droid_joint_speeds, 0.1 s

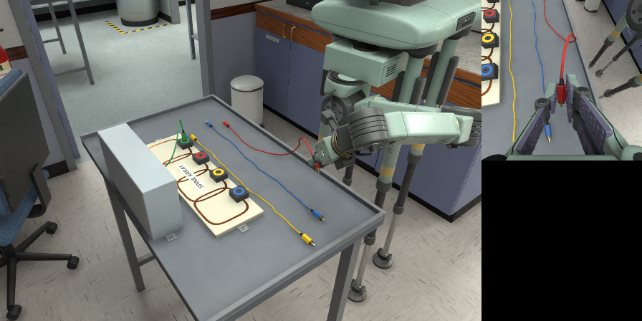R joints -89 103 71 101 30 107 80, 538 137 976, -27 -61 -74, -94 33 6, 12. Torso joints 545. Base. Camera 1191 581 1531, -54 -61 -59, -74 67 -2

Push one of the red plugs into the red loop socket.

[0.20, -0.10, 0.04, 0.08, -0.50, -0.46, -0.42, 1.00, -0.004, 0.000, 0.000, 0.00]
